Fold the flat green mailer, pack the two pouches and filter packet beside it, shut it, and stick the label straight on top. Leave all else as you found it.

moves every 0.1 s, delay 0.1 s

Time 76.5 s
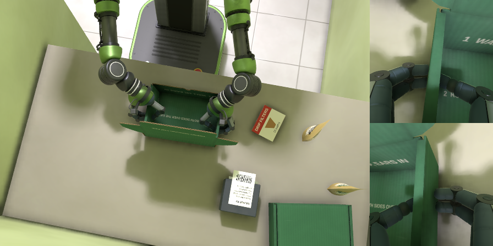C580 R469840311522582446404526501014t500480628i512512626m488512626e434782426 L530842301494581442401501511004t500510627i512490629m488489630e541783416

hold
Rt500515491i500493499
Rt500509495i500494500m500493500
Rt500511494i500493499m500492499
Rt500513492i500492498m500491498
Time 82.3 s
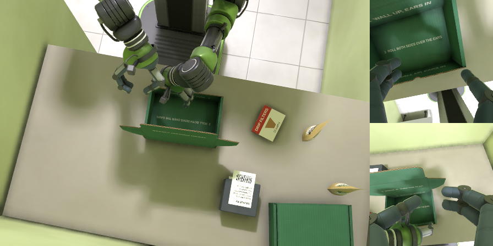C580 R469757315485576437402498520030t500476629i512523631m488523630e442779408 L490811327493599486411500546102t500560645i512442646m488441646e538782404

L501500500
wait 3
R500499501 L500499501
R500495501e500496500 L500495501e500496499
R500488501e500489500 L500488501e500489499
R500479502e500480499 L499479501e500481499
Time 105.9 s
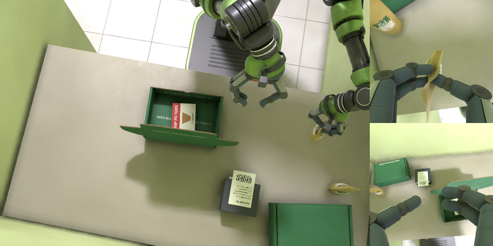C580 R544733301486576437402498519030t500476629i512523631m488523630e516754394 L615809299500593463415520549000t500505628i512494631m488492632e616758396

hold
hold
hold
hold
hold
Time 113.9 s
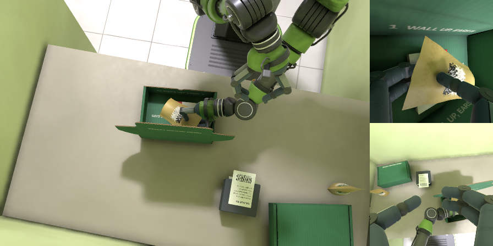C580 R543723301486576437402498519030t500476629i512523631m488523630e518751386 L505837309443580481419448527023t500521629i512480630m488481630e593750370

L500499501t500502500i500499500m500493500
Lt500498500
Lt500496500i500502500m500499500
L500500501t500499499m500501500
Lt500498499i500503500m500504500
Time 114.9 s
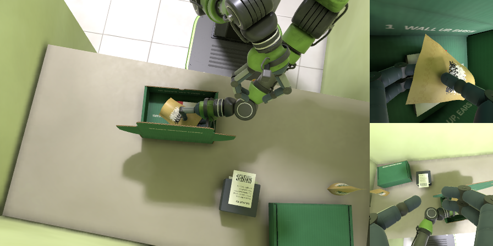C580 R543723301486576437402498519030t500476629i512523631m488523630e518751386 L505838309443580481419448528027t500523629i512480630m488478630e593751371

L521462498499498494500t500499500m500501500
L522451498498497492500t500501501i500498500m500499501
L518439498498496489500
L515435498498495487500
L509449499
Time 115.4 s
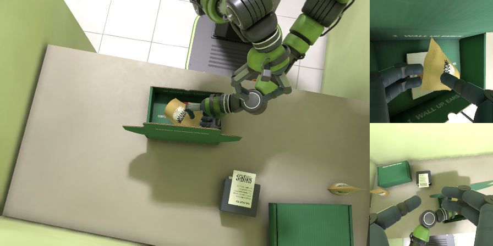C580 R543723301486576437402498519030t500476629i512523631m488523630e518751386 L513821308452585479413458526027t500523629i512479630m488478631e603756384

L505470500499497494500
hold
hold
hold
hold
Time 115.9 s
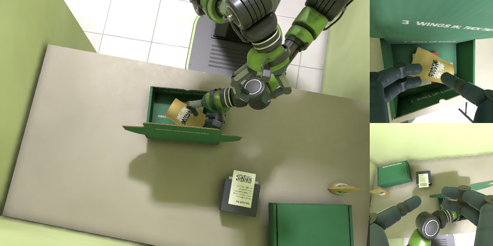C580 R543723301486576437402498519030t500476629i512523631m488523630e518751386 L514811308459588476409465523028t500523629i512478630m488478631e605756386

hold
hold
hold
hold
R500499501501499498500 L523495507503493499500t500504500i500496500m500496500
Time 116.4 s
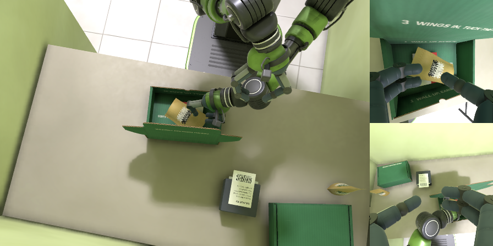C580 R543723301486576437402498519030t500476629i512523631m488523630e518751386 L514811308459588476409464523028t500523629i512478630m488478631e605756386

R497502502502498497500t500498500i500502500m500502500 L547490514505486499500
R487516507502498496500 L566487517507480498500m500497500
R476532513503498496500 L572485514507477498500
R465546518503498495500 L573484505508476497500
R458553520503497495500 L572485495508476497500
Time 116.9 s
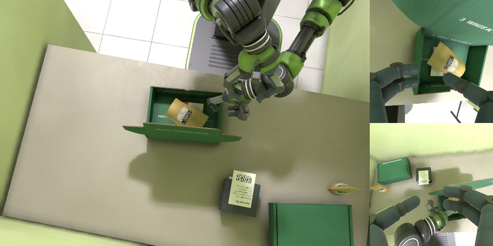C580 R537731303492579439401502516034t500474629i512525631m488525631e513754393 L538806313467591475406465497035t500527629i512474630m488475631e616758402

R455557520503497495500 L571485483508476497500
R455558520503497495500 L571486475508476497500
R456558520503498495500 L571487469508476497500
R456558521502498495500 L570489465508476497500
R457558521502498495500 L569491462508475497500
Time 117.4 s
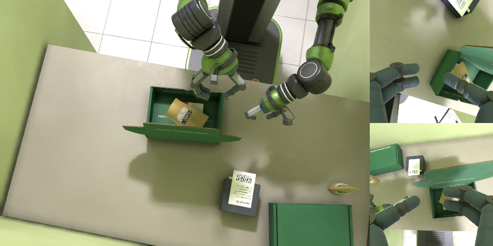C580 R519755311500582442401508512034t500474629i512525631m488525631e507758417 L567801304478595477412470463035t500527629i512474630m488475631e617758407

R457558521503498495500 L567494459508475496500
R456558521503497495500 L565497455508476496500
R456558521503497496500 L564500452508476496500
R456558521503498496500 L563502449508476497500
R456558521503498496500 L562503449508476497500
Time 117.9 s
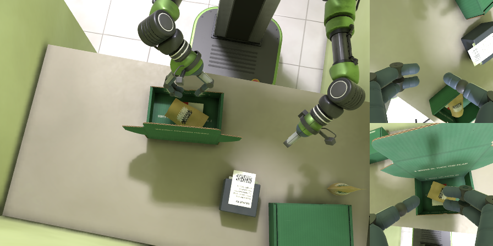C580 R501779318508584446401515508034t500474629i512525631m488525631e510758427 L594800287488598483429480432035t500527629i512474630m488475631e615758394

R456558521503498495500 L561503448508476497500
R457558521503497495500 L561503448508476496500
R457558521503497495500 L560504447508476496500
R459555520503498496500 L560504448508476496500
R470539515 L560504448508476497500
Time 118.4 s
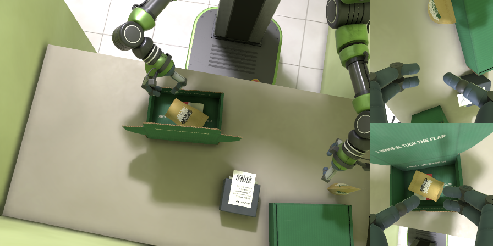C580 R485800325516585449402521505034t500474629i512525631m488525631e511758425 L616802268495600491452490413035t500527629i512474630m488475631e618755376

L558505450507477497500
R494507504501500500500 L547512460505481497500
L533520473503487498500
L518518486
L508511495500497499500
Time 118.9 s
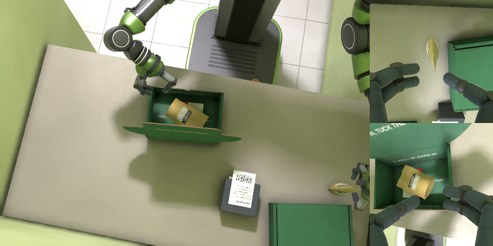C580 R479808328517585451403523505034t500474629i512525631m488525631e509758422 L637808251499600500478500403035t500527629i512474630m488475631e625745353

hold
L500500501
hold
hold
hold
L500512501500501500500
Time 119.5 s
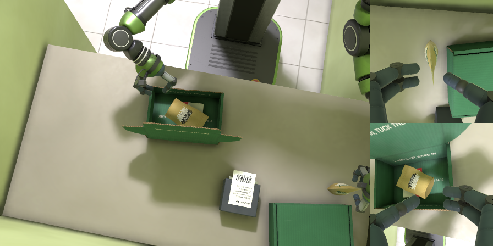C580 R479808328517585451403523505034t500474629i512525631m488525631e509758422 L638809251500600500479500402035t500527629i512474630m488475631e625745353

L501525501
L502536501500502500500
L502537502500502500500
L501527502500502500500
L501514501
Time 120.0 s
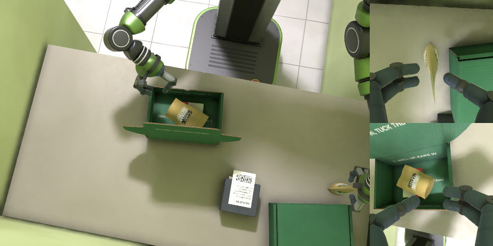C580 R479808328517585451403523505034t500474629i512525631m488525631e509758422 L638820251500600500477500403035t500527629i512474630m488475631e626743350

hold
Lt500496500i500504500m500504500
Lt500495500i500505500m500505500
Lt500495500m500505500
Lt500495500i500505500m500505500
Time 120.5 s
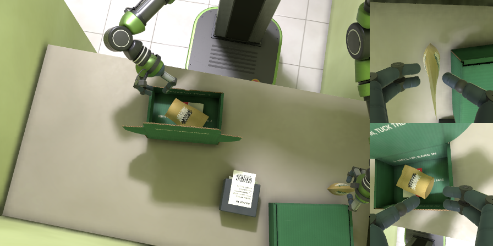C580 R479808328517585451403523505034t500474629i512525631m488525631e509758422 L638822251500600500476500403028t500523629i512478630m488478631e626743349

Lt500495500i500505500m500505500
Lt500495500i500505500m500505500
Lt500495500i500505500m500505500
Lt500495500i500505500m500505500
Lt500495500i500505500m500505500
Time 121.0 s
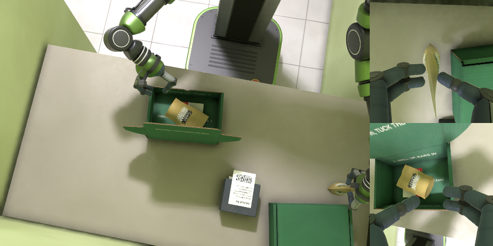C580 R479808328517585451403523505034t500474629i512525631m488525631e509758422 L638822251500600500476500403015t500516629i512484630m488485631e626743349

Lt500495500i500505500m500505500
Lt500495500i500505500m500505500
Lt500495500i500505500m500505500
Lt500495500i500505500m500505500
Lt500495500i500505500m500506500
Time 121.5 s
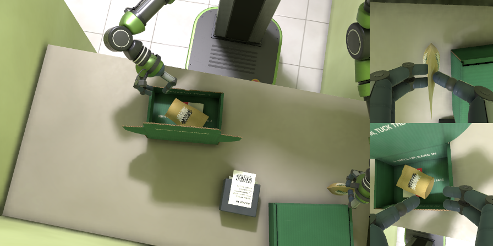C580 R479808328517585451403523505034t500474629i512525631m488525631e509758422 L638822251500600500476500403002t500510630i512490631m488491631e626743349

Lt500494499i500506499m500506499
Lt500499499i500506499m500507499
Li500507498m500507498
Lt500497498i500502498m500503497
Lt500493496i500502497m500503497
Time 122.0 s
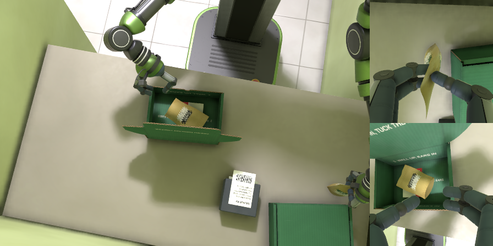C580 R479808328517585451403523505034t500474629i512525631m488525631e509758422 L638822251500600500476500403000t500510631i512496631m488496632e626743349

Lt500491495i500503497m500504497
L500497501t500491495
L500487501
L500475501
L500466501
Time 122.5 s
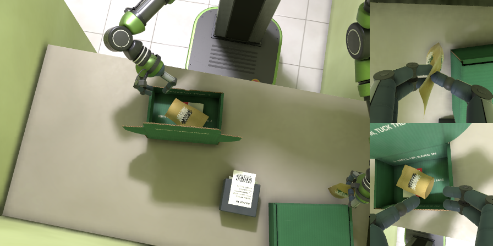C580 R479808328517585451403523505034t500474629i512525631m488525631e509758422 L638821251500600500476500403000t500508630i512495630m488495631e626743350

L499463502
L499472502
hold
L500494501
hold
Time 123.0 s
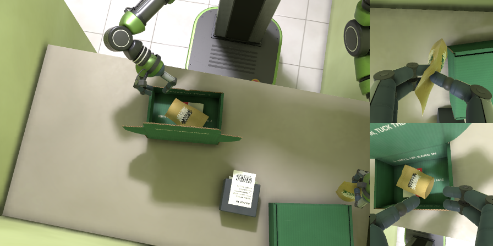C580 R479808328517585451403523505034t500474629i512525631m488525631e509758422 L638810251500600500476500403000t500506629i512494630m488493633e625744352

hold
hold
hold
L499498502m500508494
hold
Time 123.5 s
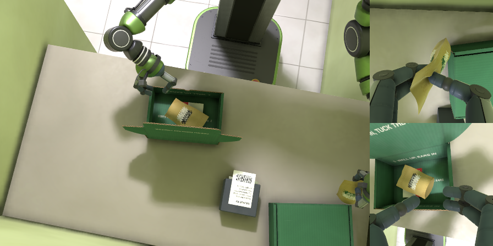C580 R479808328517585451403523505034t500474629i512525631m488525631e509758422 L638810251500600500476500403000t500504628i512493631m488493634e625744352

hold
hold
hold
Lt500497499
hold
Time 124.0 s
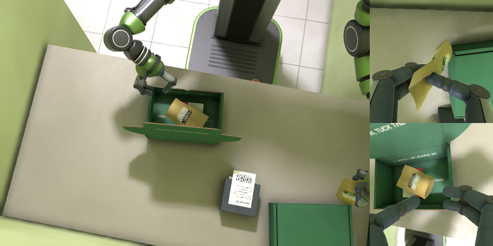C580 R479808328517585451403523505034t500474629i512525631m488525631e509758422 L638810251500600500476500403000t500502626i512493631m488492634e625745352

L500499501
hold
hold
hold
hold
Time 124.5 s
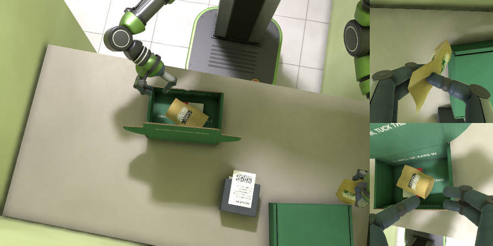C580 R479808328517585451403523505034t500474629i512525631m488525631e509758422 L638810251500600500476500403000t500503626i512492632m488493634e625744352

hold
hold
hold
hold
hold
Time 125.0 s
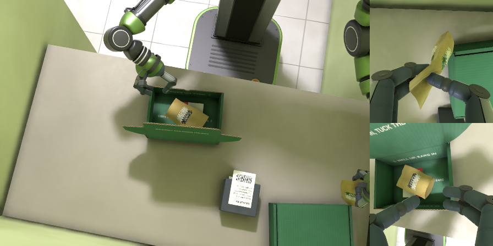C580 R479808328517585451403523505034t500474629i512525631m488525631e509758422 L638810251500600500476500403000t500502625i512492632m488492635e625744352

hold
hold
hold
hold
hold
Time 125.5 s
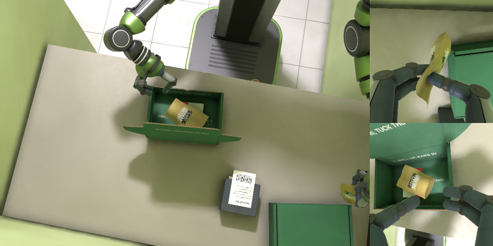C580 R479808328517585451403523505034t500474629i512525631m488525631e509758422 L638810251500600500476500403000t500504628i512494631m488494632e625744352

hold
hold
hold
hold
hold
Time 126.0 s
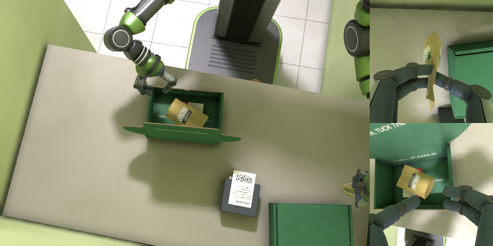C580 R479808328517585451403523505034t500474629i512525631m488525631e509758422 L638810251500600500476500403000t500506630i512495631m488495631e625744352

hold
hold
hold
hold
hold
